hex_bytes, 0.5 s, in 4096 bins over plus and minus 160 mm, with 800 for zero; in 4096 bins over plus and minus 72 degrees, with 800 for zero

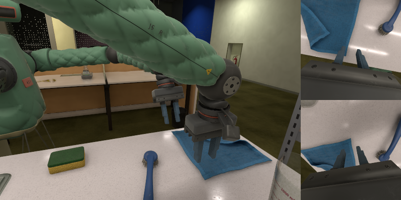R 145 284 359, 2 99 10, -95 5 -30, 34. L 84 283 558, 17 90 -39, -95 5 -29, 34. Camera 360, 0 34 94, 100 -1 0

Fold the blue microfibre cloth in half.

7EB7FC8EC800800800B0D75C7B88AB800800800B0D
